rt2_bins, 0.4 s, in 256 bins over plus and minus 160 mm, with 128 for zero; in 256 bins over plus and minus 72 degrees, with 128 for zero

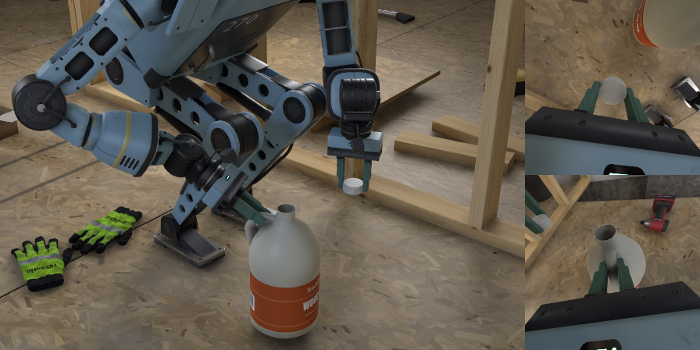R 356 -210 278, 75 33 -57, 40 -92 0, 18. L 434 3 296, -1 1 -100, -91 -42 0, 44. Camera 1280 -1220 1081, -60 66 -46, 74 67 -2

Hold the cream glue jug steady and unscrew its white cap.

0 107 58 129 128 128 105 255 140 202 94 128 128 152 176
